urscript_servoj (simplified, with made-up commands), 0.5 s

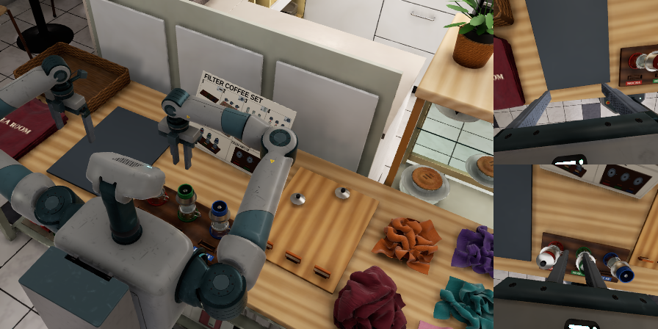R joints 99 -4 -87 91 -81 92 -86, 500 161 208, 0 0 -100, 0 -100 0, 36. L joints 108 87 -89 114 99 -107 29, 423 543 236, 0 0 -100, 0 -100 0, 128. Torso joints 644. Base. Camera -389 -498 1381, 62 29 -73, 46 -89 3
right: servoj([1.7309, -0.0627, -1.5161, 1.5800, -1.4160, 1.6081, -1.4949])
right: rq_move(184)
left: servoj([1.8777, 1.5202, -1.5514, 1.9971, 1.7229, -1.8590, 0.5009])
left: rq_move(0)
set_torso([0.644])
set_base([0.000, 0.000, 0.0000])

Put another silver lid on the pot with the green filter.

right: servoj([1.6768, 0.1792, -1.5486, 1.6608, -1.4658, 1.6023, -1.6602])
left: servoj([1.8774, 1.5215, -1.5515, 1.9967, 1.7221, -1.8591, 0.4995])
set_base([0.000, 0.000, 0.0004])
